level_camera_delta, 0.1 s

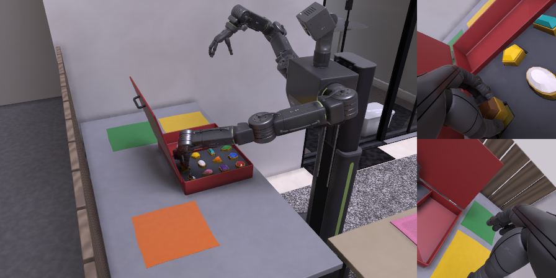R 54 513 1681, 0 100 0, -96 0 -27, 81, tips 13 -10 103, 18 89 104, 3 89 105, -11 90 102, -24 88 86. L -118 877 1284, 1 100 1, 38 0 -93, 26, tips 13 -18 105, 20 -55 105, 5 -60 105, -8 -35 47, -18 -35 42. Base. Camera 951, -1 51 86, 100 2 0

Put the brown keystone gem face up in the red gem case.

R500500500 L499502499499500500485t501484497i499508498m500507498r500500500l501501501 B500500500
